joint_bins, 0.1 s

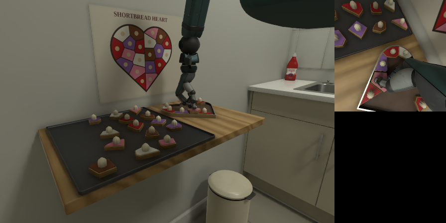R joints 23 63 96 21 -40, 465 -186 29, -58 -17 -80, 76 23 -60, 0, tips 47 35 121, 20 45 119, 5 40 64. Torso joints 841. Base. Camera 26 406 234, 68 -68 -30, -71 -71 -1

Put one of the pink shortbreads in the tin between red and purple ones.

128 129 127 127 128 0 128 128 128 128 128 128 128 128 128 128 128 128 128
